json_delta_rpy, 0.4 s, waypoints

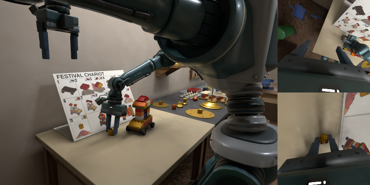R 433 121 20, -4 17 -98, 98 19 0, 31. L 423 332 344, 1 0 -100, 19 -98 0, 88. Base. Camera -106 585 346, 63 -75 -21, -76 -64 3

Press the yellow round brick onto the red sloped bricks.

{"right": {"position": {"x": 0.0, "y": -0.1, "z": 14.0}, "rotation": {"roll": 0.0, "pitch": 0.0, "yaw": -0.1}, "grip": 0.00}, "left": {"position": {"x": -0.1, "y": 0.0, "z": -0.1}, "rotation": {"roll": -0.1, "pitch": -0.1, "yaw": 0.0}}, "base": {"forward": -0.1, "left": 0.0, "turn_left": 0.0}}
